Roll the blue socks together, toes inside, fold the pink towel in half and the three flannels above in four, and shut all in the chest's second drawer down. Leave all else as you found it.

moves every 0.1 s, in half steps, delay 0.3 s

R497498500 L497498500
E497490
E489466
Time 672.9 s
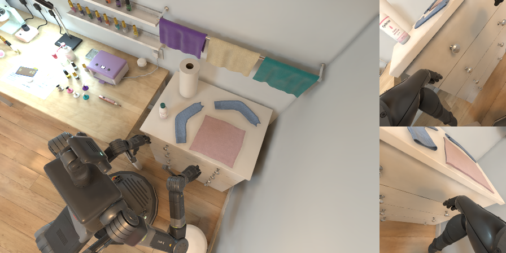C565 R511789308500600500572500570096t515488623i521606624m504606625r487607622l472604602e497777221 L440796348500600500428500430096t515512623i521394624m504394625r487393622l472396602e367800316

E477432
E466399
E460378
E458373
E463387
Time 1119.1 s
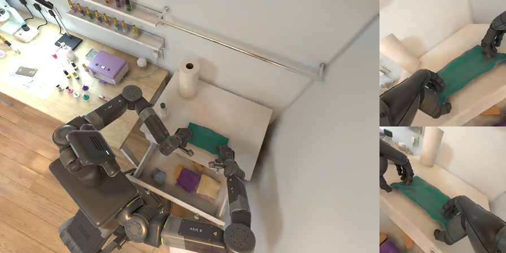C565 R550756328478596515518489598045t515517624i521577625m504577625r488577622l472579609e546672232 L509756347517599503454510412044t514483624i521424626m504424625r488423622l472421610e438708384

R496452499 L497452500t500501500e504464501
R497470500 L497470500e503472500
Re503502497 Le503482500
hold
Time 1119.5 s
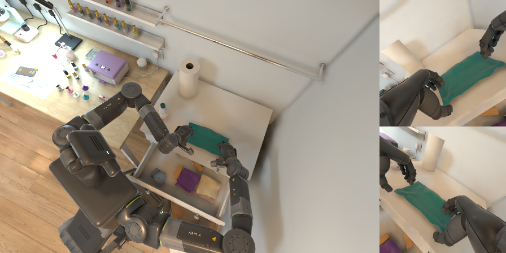C565 R549746328477596514514489598053t515513624i521581625m504581625r488581622l472584609e545669229 L509747346517599503454510412053t515487624i521419626m504419625r488418622l472416610e439702384

hold
R497496500
hold
hold
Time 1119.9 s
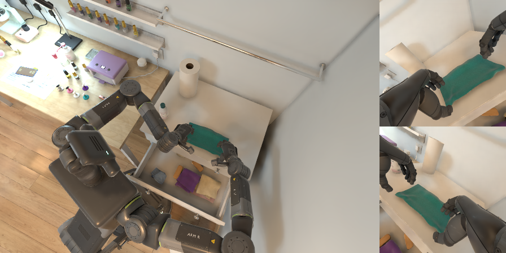C565 R549743328477596513514489599054t515512624i521581625m504581625r488582622l472584609e544668228 L509743346516599503454510412054t515488624i521419626m504419625r488418622l472416610e440698384

R499494502
R499494502
hold
hold
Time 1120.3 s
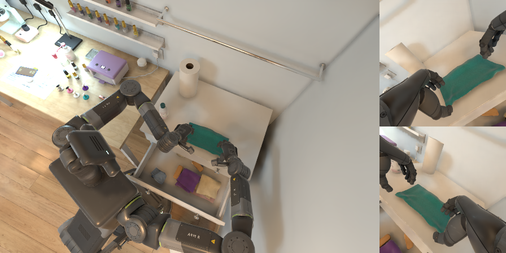C565 R549743328477596514514489598054t515512624i521581625m504581625r488582622l472584609e544668228 L509743346516599503454510412054t515488624i521419626m504419625r488418622l472416610e440698384

R502492494504500498500
R507484488508500496500 Lt500503500i500497500m500497500r500498500l500497500
R515476479517500495500e494536447 L499496502500504500500t500506500i500494500m500494500r500494500l500494499
R519470474522500495500e491554431 L502496504500508500500
R522470466528500494500e486572419 L505496507500514500500
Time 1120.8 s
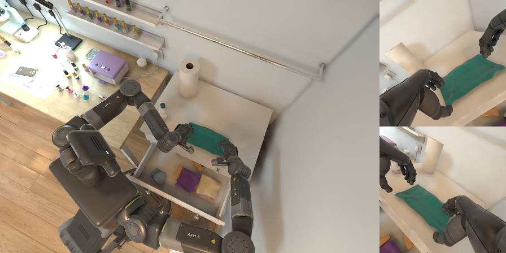C565 R550742328477596514514489598054t515512624i521581625m504581625r488582622l472584609e544668227 L509743347516599503454510412054t515488624i521419626m504419625r488418622l472416610e440698384

R523470462533500491500e480578420 L507496508500518500500l501500500
R520480460536502491500e473576419 L507498511499522502500
R514488460536506491500e464566430 L510496513499528502500
R506500461534510489500e461552437 L511498514499530502500
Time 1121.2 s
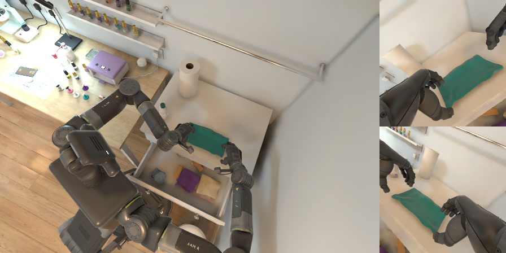C565 R554737323481594528513475596054t515512624i521581625m504581625r488582622l472584609e542677215 L510743347516599502449510414065t515493624i521413626m504413625r488413622l472411609e438698385

R502504463533512488500 L513496513499530502500l500499500
R499508466529512490500 L511496509499526502500
R498512470522512492500 L508498506497522500500
R497510475519510492500 L508498506498518499500
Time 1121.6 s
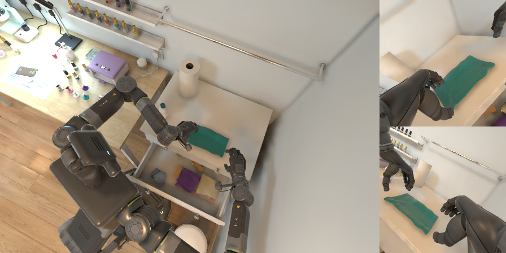C565 R558735317488586550514452587054t515512624i521581625m504581625r488582622l472584609e536690200 L512743349515599499435509424066t515494624i521413626m504413625r488412622l473411609e434697389

R496514473519510492500e477512474 L507498508500518500500
R495514471522510492500e476512475 L508498506499520502500
R492518468525510492500 L509498505499522502500
R488522464529512490500 L511500506499526502500
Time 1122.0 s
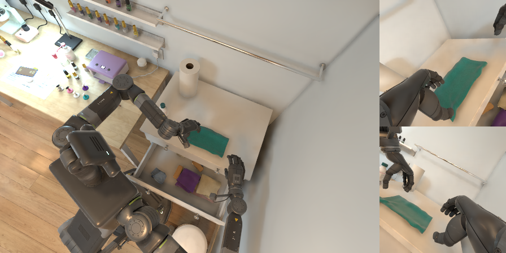C565 R558737311498577564517437576054t515512624i521581625m504581625r488582622l472584609e530696192 L515743351514599495424508436066t515494624i521413626m504413625r488412622l473410609e430697392

R486524463530514488500e474526479 L512496507499528502500t500503500i500497500m500497500r500497500l500498499
R481532456526518490500e474518479 L515496507499530502500t500507500i500493500m500493500r500493500l499494498
R475538451519522495500e481498482 L516496505500530500500
R470550445516522500500e497484495 L515500504500530500500i500496500m500496500l500497499
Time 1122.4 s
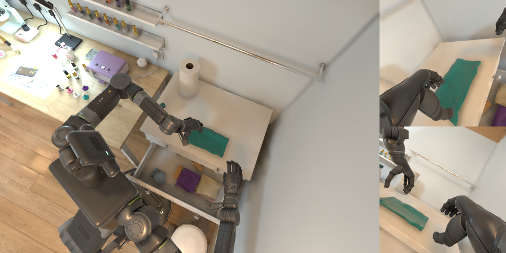C565 R557740305506565576518425563054t515512624i521581625m504581625r488582622l472584609e525699187 L517743352512599493415506448066t515494624i521413626m504413625r488412622l473410609e428697393

R468560441513522500500e517474511 L515500504502530501500
R466568437514522499500 L517502504502530501500
R466570434514524499500 L519502502502530501500
R466572434513522500500 L517504501500530503500
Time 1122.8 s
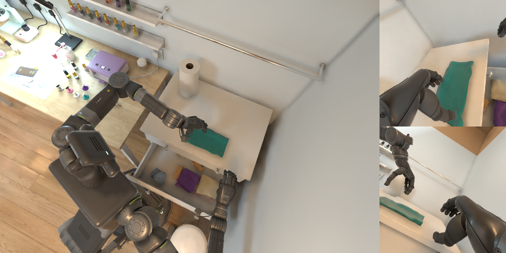C565 R554747296519553583523416548054t515512624i521581625m504581625r488582622l472584609e521700184 L520743353509599491406505466079t515500624i521406626m504406625r488406622l472404607e426697394

R463572434513520503500 L517504501500530503500
R464566437513516506500e542548560 L518506499502530501500
R462562439514512511500e524556543 L518506499502530501500e516500490
R464558440513510516500e509558528 L518506499502530501500
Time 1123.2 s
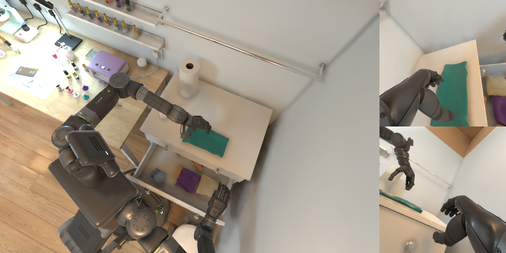C565 R548761282533545583530412536054t515512624i521581625m504581625r488582622l472584609e529697192 L524743353505599491401504487080t515500624i521406626m504406625r488406622l472404607e427697393

R462558439513508519500e501560521 L518504499502530501500
R461558437512508517500e493562515 L517510498502530501500
R461554437512508517500e485560506 L517510501502530501500
R459550436512510520500e477558500 L518514499502530501500
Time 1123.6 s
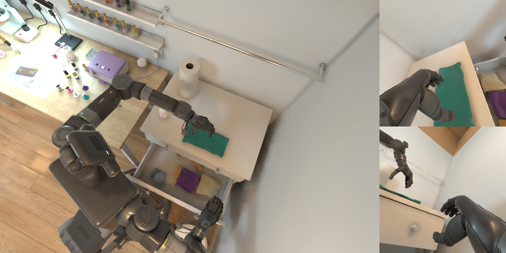C565 R542773270539540583539411525054t515512624i521581625m504581625r488582622l472584609e535707201 L528745353501600491400502507080t515500624i521406626m504406625r488406622l472404607e430697391

R459548436512510520500e472556493 L516518500502530501500
R461540440512508517500e470548489 L514520499502526501500
R465532451509506515500e468538482 L513522500500522500500
R472522465506506512500e471524479 L510518500500516500500
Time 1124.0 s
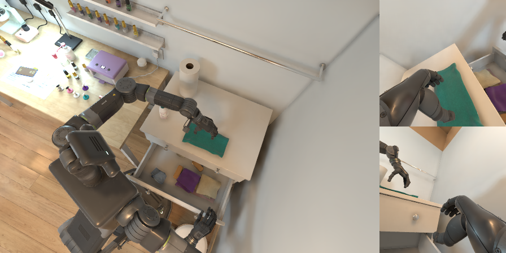C565 R535784257539538584551415515054t515512624i521581625m504581625r488582622l472584609e533719203 L531748353498600492404501527080t515500624i521406626m504406625r488406622l472404607e435700388

R480514474504504508500e475516480 L506514499500512500500
R487506484e484508487
R494500495502500501500
hold
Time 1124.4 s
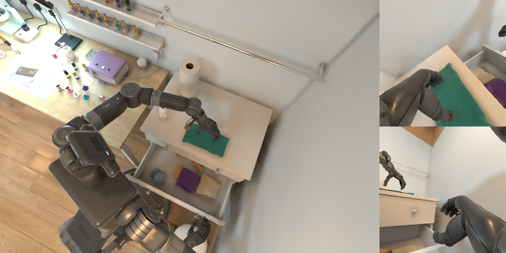C565 R528792247539537585560421507054t515512624i521581625m504581625r488582622l472584609e527727200 L534752353496600492409500542080t515500624i521406626m504406625r488406622l472404607e439704384

L499498502500500500500
hold
hold
hold
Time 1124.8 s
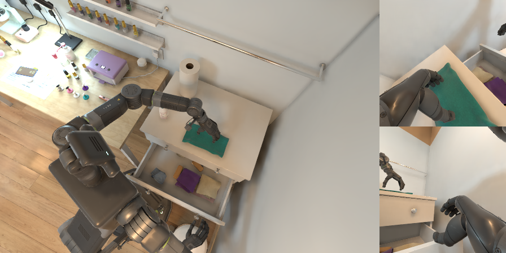C565 R527793245539536585562422505054t515512624i521581625m504581625r488582622l472584609e525728198 L535753353496600493410500544080t515500624i521406626m504406625r488406622l472404607e440705383

hold
R500500500 L499498502
R502500501
hold
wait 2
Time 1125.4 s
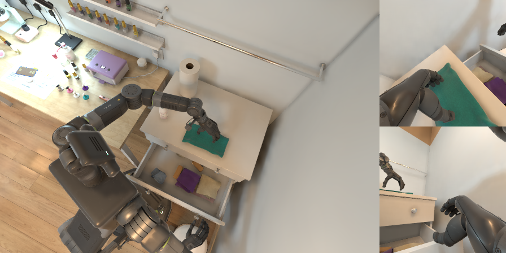C565 R527793245539536585562422505054t515512624i521581625m504581625r488582622l472584609e525728198 L535753353496600493410500545080t515500624i521406626m504406625r488406622l472404607e440705383

L497502500
L498506499
L498514499
L500518500
L499520502
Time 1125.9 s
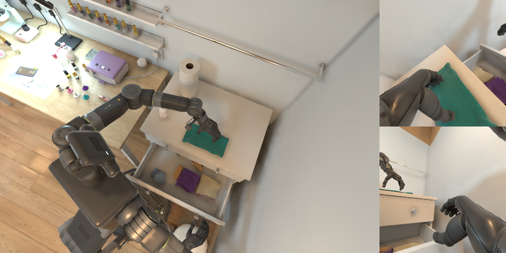C565 R527793245539536585562422505054t515512624i521581625m504581625r488582622l472584609e525728199 L535753353496600493410500545080t515500624i521406626m504406625r488406622l472404607e440705383

L497520500
L498516499500502500500
L498512499
hold
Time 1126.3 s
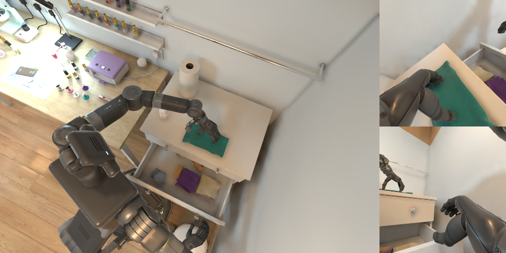C565 R527793245539536585562422505054t515512624i521581625m504581625r488582622l472584609e525728199 L535757353496600493410499545080t515500624i521406626m504406625r488406622l472404607e440707383

hold
L497498500
hold
hold
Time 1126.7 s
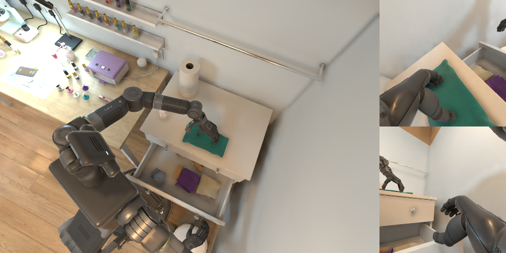C565 R527793245539536585562422505054t515512624i521581625m504581625r488582622l472584609e525728199 L535759353496600493411499545080t515500624i521406626m504406625r488406622l472404607e440708382

L497500500
L497502500
L497504500
L497504500
L497504500
L497506500
hold
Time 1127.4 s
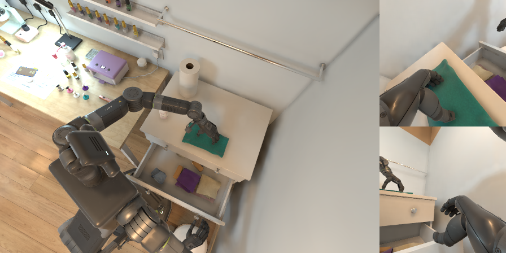C565 R527793245539536585562422505054t515512624i521581625m504581625r488582622l472584609e525728199 L535760353496600493411500545080t515500624i521406626m504406625r488406622l472404607e440709382

Lm501500500
hold
hold
L497504500
Lr500499500
Lm500500501
Li500500499
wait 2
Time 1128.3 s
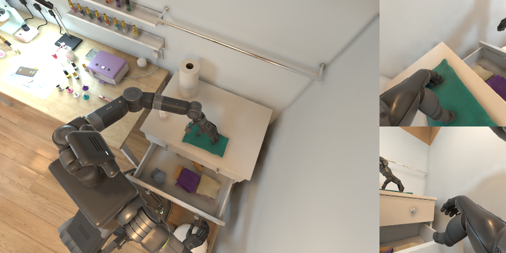C565 R527793245539536585562422505054t515512624i521581625m504581625r488582622l472584609e525728199 L535760353496600493411500545080t515501624i521406626m504406625r488405622l472404607e440709382

hold
L497504500500500500500
Li500501501m500499500
L497506500t500497500i500504501m500502500r500502500l500502501
Lt500496501i500505501m500501500r500507500l500506502
Lt500490501i500507500m500502500r500507500
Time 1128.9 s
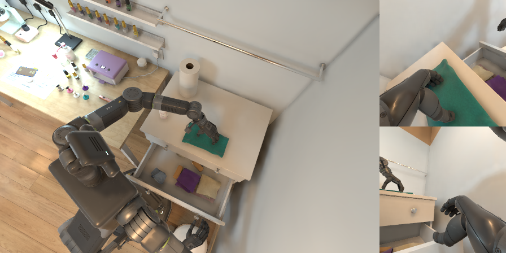C565 R527793245539536585562422505054t515512624i521581625m504581625r488582622l472584609e525728199 L535761353497600492411500545080t515501624i521405625m504406625r488405622l472404607e440709382

Lt501484500i500509500m500504500
Lt501484500i500509500m500504500r500503500
Lt501485499i500509500m500506500r500505500l500503500
L499504502t500489499i500510500m500507500r500508500l500507500
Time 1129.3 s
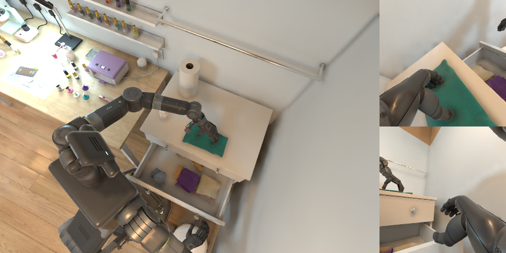C565 R527793245539536585562422505054t515512624i521581625m504581625r488582622l472584609e525728199 L535761352497600492411501545072t515496625i521411625m504407625r488411622l472410609e440710382

Lt500494499m500507500r500510500l500509500
Li500506499m500506500r500508500
Lt500502500i500502500m500503501r500504500
Lt499506500i500497500m500500501r500498500l500497500
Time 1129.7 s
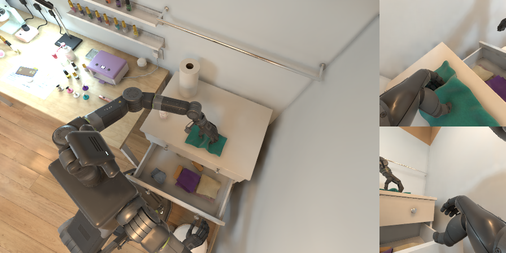C565 R527793245539536585562422505054t515512624i521581625m504581625r488582622l472584609e525728199 L535761352497600492411500545047t516480624i521421626m504415625r488417622l473416609e440709382

Lt499509500i500494500m500498500r500495500l500495500
Lt499508500i500494500m500498500l500496500
Lt499507500i500495500r500496500l500498500
Lm500498501
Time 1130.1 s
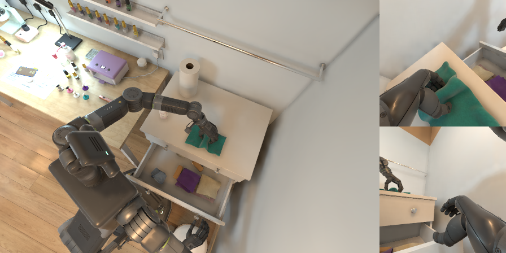C565 R527793245539536585562422505054t515512624i521581625m504581625r488582622l472584609e525728199 L535761352497600492411500545047t516482624i521422625m504419625r488421622l472418609e440709382

Lt500504501
Lt500498501i500502501m500502501r500502500l500503500
L496506502t501493500i500503500m500501500r500506500l500506500
Lt501486499i500506500m500503500
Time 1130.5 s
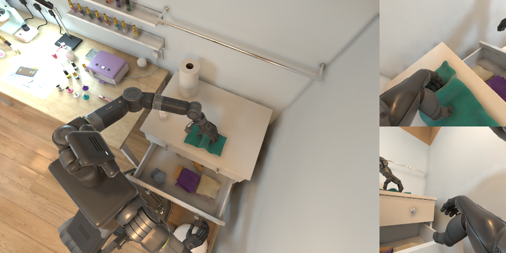C565 R527793245539536585562422505054t515512624i521581625m504581625r488582622l472584609e525728199 L535761352497600492411500545057t515489624i521417625m504418625r488417622l472415609e440710382

L497506503t501481497i500509499m500504499
Lt501483497i500509499m500505499r500504500l500503500
Lt501488498i500509499m500506500r500506500l500505500
Li500507499m500506500r500507500l500506500
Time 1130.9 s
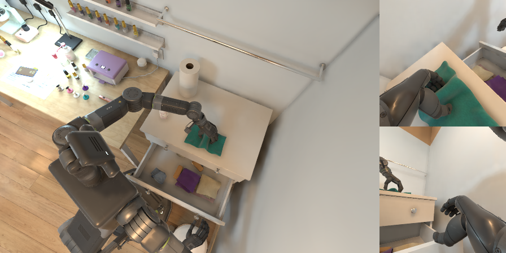C565 R527793245539536585562422505054t515512624i521581625m504581625r488582622l472584609e525728199 L535761352497600492411501545046t515481624i521421625m504420625r488421622l472421609e440710382

Lt500497500m500505500r500506500l500505500
Lt500497500i500505500m500504500r500506500l500505500
hold
L497504500t500496500i500504500m500503501r500504500l500504500
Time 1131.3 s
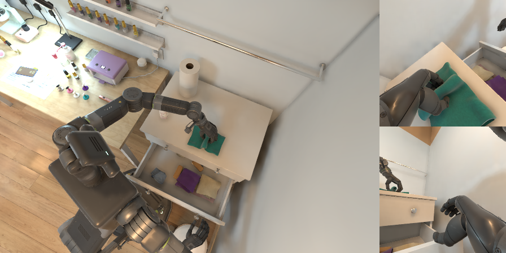C565 R527793245539536585562422505054t515512624i521581625m504581625r488582622l472584609e525728199 L535761352497600492411501545023t517467622i521431624m504428624r488428622l472427609e440710382

Lt500494498i499505499m500504500r500504500l500503500
L497506500t500493498i499506499m500504500r500504500l501504500
Lt500493498i500506499m500504500r500504500
L497504503l500502500
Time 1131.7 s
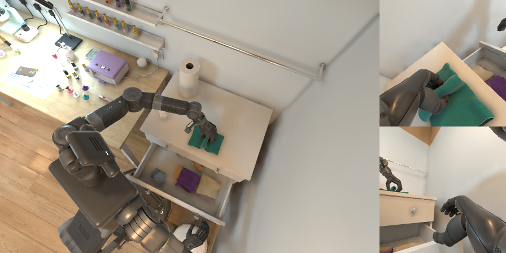C565 R527793245539536585562422505054t515512624i521581625m504581625r488582622l472584609e525728199 L535761352497600492411501545016t516464622i521435624m504432624r488433622l472432609e440710382

L497504503500500503500t500493498i500505499m500503500r500503500l500502500
Lt500493498i500506499m500503500r500503500l500502500
Ll500502500
L496506502t500492498m500503500r500502500l500502500
Li499506498r500502500l500502500
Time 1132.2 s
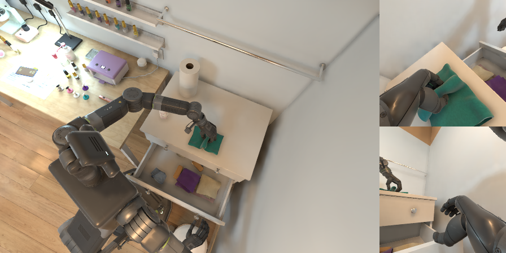C565 R527793245539536585562422505054t515512624i521581625m504581625r488582622l472584609e525728199 L535761352497600492411500545010t516461621i521437624m504436624r488437622l472435609e440710382

Lt500491497i499507498m500504499r500503500
Ll500501500
Ll500501500
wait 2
L497502503500498503500
L497500503
L497496503
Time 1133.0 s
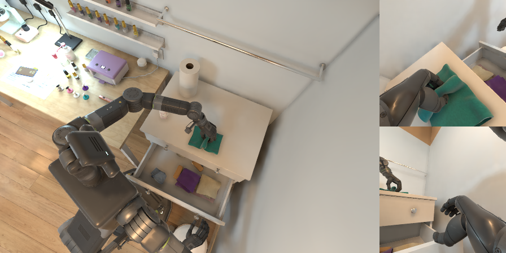C565 R527793245539536585562422505054t515512624i521581625m504581625r488582622l472584609e525728199 L535761352496600492411500545009t516461622i520438625m504438624r488440622l472440609e440710382

L497492503i500508498
L497484503t500491497
L497480500
L498474499501500498500t500490497r500502499l500501500
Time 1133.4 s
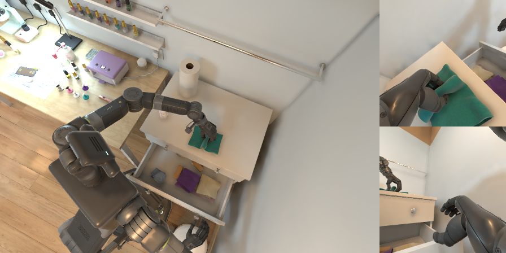C565 R527793245539536585562422505054t515512624i521581625m504581625r488582622l472584609e525728199 L535760352495600493411499545008t516461622i520438625m504438624r488441622l472440609e440709382

L498472499m500504500
L499468502m500504499
L499468502t500489496i500509497l500501500
L499466502503500500500r500502500
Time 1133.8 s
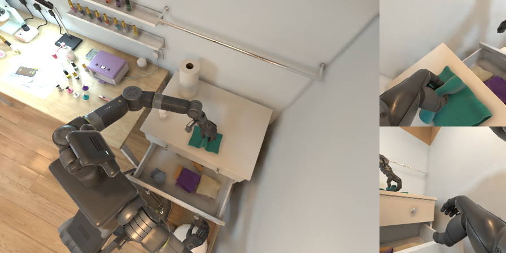C565 R527793245539536585562422505054t515512624i521581625m504581625r488582622l472584609e525728199 L535757352495600493411499545008t516461622i521438625m504438624r488442622l472440609e440708382

L498464499m500504499
L498462499
L498462499
L499462502
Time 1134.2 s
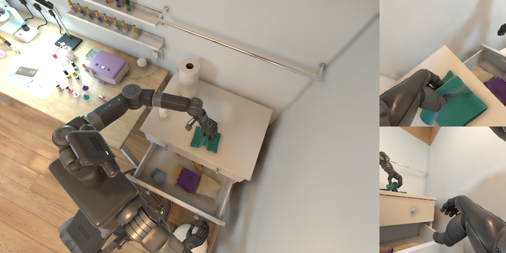C565 R527793245539536585562422505054t515512624i521581625m504581625r488582622l472584609e525728199 L535751353496600494410499544008t516461623i521438625m504439625r488443622l472441609e440705383

L499462502501500498500
L497464500e502474501
L497466500
L498468499
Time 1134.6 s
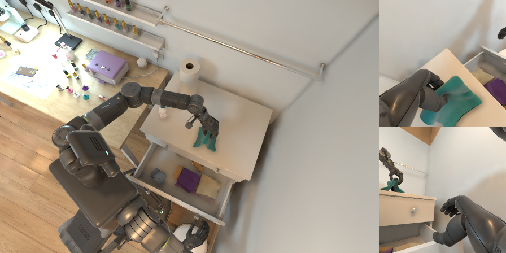C565 R527793245539536585562422505054t515512624i521581625m504581625r488582622l472584609e525728199 L535743352496600495410499545008t516461623i521439625m504439625r488443622l472441609e441701383

L498472499
L498474499
L499478502
L499484502
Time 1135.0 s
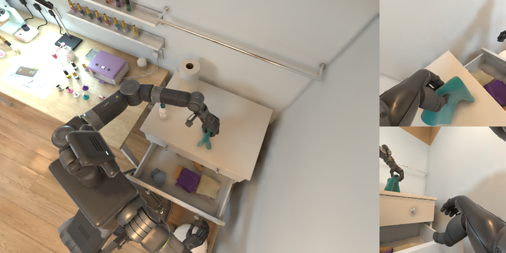C565 R527793245539536585562422505054t515512624i521581625m504581625r488582622l472584609e525728199 L535737352496600495410499545008t516461623i521439625m504439625r488443622l472441609e441697384

hold
L497494500
L497496500501500498500
hold
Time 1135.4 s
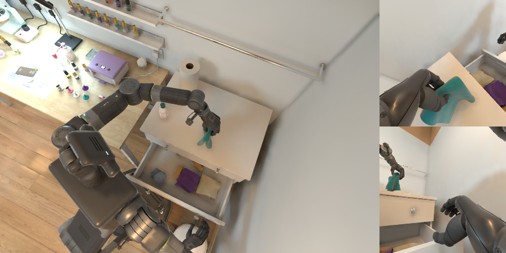C565 R527793245539536585562422505054t515512624i521581625m504581625r488582622l472584609e525728199 L535734352496600495410499544008t516461623i521439625m504439625r488443622l472441609e441695383

hold
hold
hold
hold
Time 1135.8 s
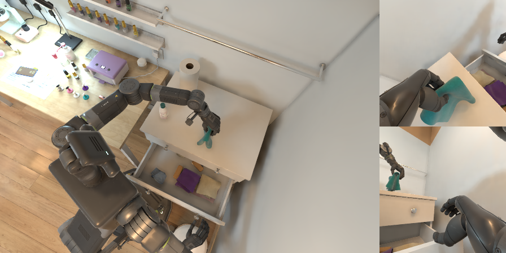C565 R527793245539536585562422505054t515512624i521581625m504581625r488582622l472584609e525728199 L535734352497600496410499544008t516461623i521439625m504439625r488443622l472441609e441694383

hold
hold
hold
hold
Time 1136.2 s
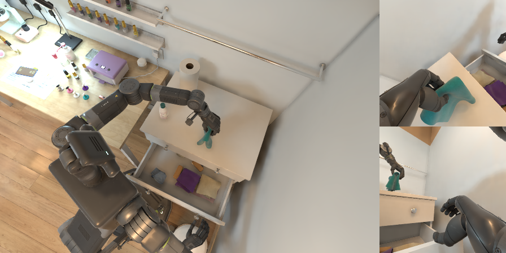C565 R527793245539536585562422505054t515512624i521581625m504581625r488582622l472584609e525728199 L535734352497600496410499544008t516461623i521439625m504439625r488443622l472441609e441694383

hold
hold
hold
L492496491500496500500
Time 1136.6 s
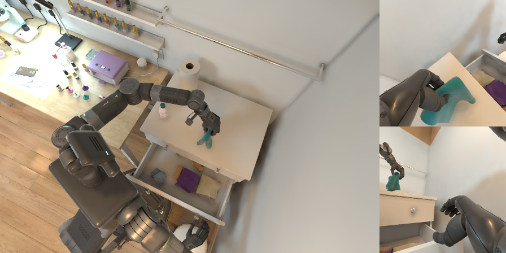C565 R527793245539536585562422505054t515512624i521581625m504581625r488582622l472584609e525728199 L535734352497600496410499544008t516461623i521439625m504439625r488443622l472441609e441694383

L488492480500492500500
L479488465500488500500
L475486454498484499500
L468486444498478499500e486474511
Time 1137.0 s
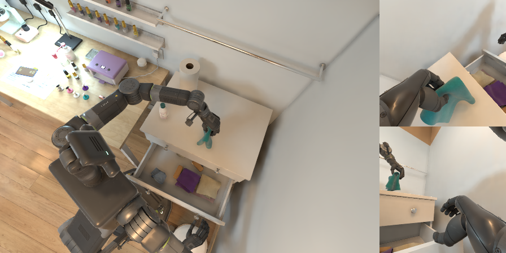C565 R527793245539536585562422505054t515512624i521581625m504581625r488582622l472584609e525728199 L535734351497600496410499543008t516461623i521439625m504439625r488443622l472441609e441694384

L466486437498474499500e488466508
L465490435500472500500
L467494440500472500500
L472496446500470500500
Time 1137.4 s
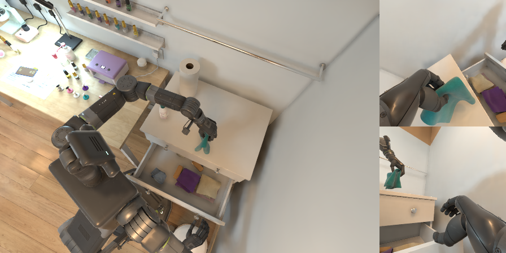C565 R527793245539536585562422505054t515512624i521581625m504581625r488582622l472584609e525728199 L530731342498600495405499532008t516461623i521439625m504439625r488443622l472441609e438691386

L472498452500470500500
L476502457499470502500
L476508460499472504500
L479514462499470504500
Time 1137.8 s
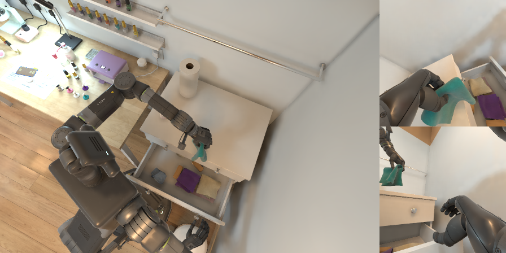C565 R527793245539536585562422505054t515512624i521581625m504581625r488582622l472584609e525728199 L524730330499600495401500513008t516461623i521439625m504439625r488443622l472441609e438685386

L481520464499472504500
L481524466499470504500
L480528468499470504500
L483532471499470504500
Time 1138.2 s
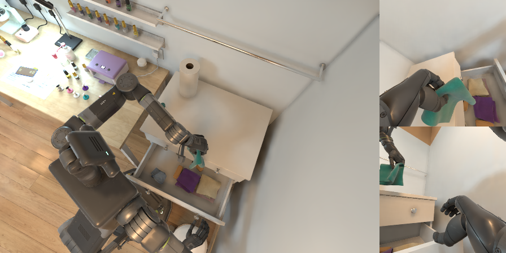C565 R527793245539536585562422505054t515512624i521581625m504581625r488582622l472584609e525728199 L520733322498600494400498493008t515461623i521439625m504439625r488443622l472441609e441683383

L483534473499472504500
L485536475499472504500e530536470
L486536476499472504500e528540471
L489540476498470506500e528542469
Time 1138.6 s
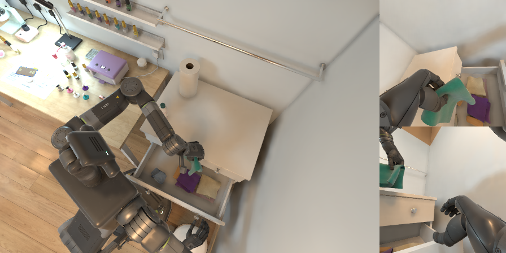C565 R527793245539536585562422505054t515512624i521581625m504581625r488582622l472584609e525728199 L517739316497600493404495473008t515461623i521439625m504439625r488443622l472441609e446684378

L489546478497472507500e523548472
L490552477494472508500e520564470
L491560480492472507500e515566471
L492564481494472508500e511574468
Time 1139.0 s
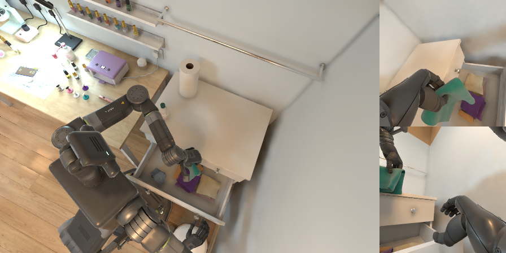C565 R527793245539536585562422505054t515512624i521581625m504581625r488582622l472584609e525728198 L515746311495599491411491455008t514461623i521439625m504439625r488443622l472441609e451691373

L492568481494472508500e509576466
L492568481494472508500e505576465
L493570484492474507500e499578466
L494568488492476507500l500501500e494570469
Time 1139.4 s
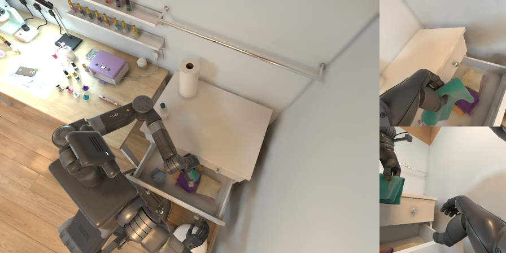C565 R527793245539536585562422505054t515512624i521581625m504581625r488582622l472584609e525728199 L513758307492598485422484440008t514462623i521439625m504439625r488443622l472441609e454703367

L493570489493480505500t503488496e490572468
L495566491496486505500e487566469
L495568491496488505500e484562472
L496568492495490503500e481562469
